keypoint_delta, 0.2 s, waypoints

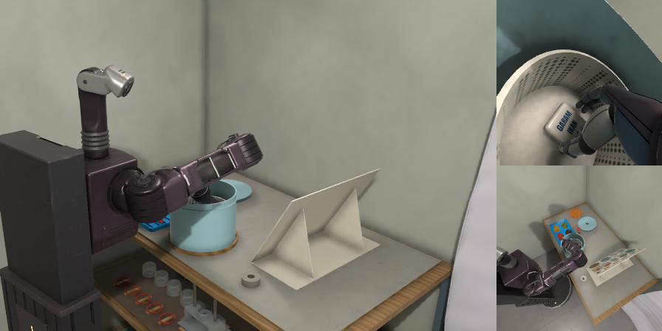R -111 769 1526, -10 99 -9, 72 14 68, 56, tips 13 5 105, 20 74 105, 5 74 105, -8 36 47, -18 35 43. Base. Camera 835, 1 34 94, 100 -4 0

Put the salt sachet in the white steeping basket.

R499460499495501497506501507t500497500i500503500m500504500r500499503l500499502 B500500500
